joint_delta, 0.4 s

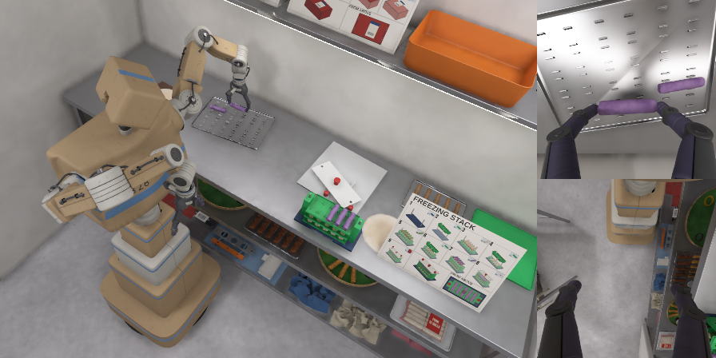R joints 136 -1 -103 106 -62 39 112, 283 -34 242, 0 0 -100, 0 100 0, 126, tips 0 -74 146, 0 74 147. L joints 52 129 -93 94 -54 20 64, -7 688 83, 0 1 -100, -100 -4 0, 81, tips 0 50 146, 0 -48 147. Torso joints 531. Base. Camera 827 -581 1414, -27 57 -78, 84 53 9

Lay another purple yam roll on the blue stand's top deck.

R500499500499500500500500 L388531708636452522376483t500493500i500509500 B500500500
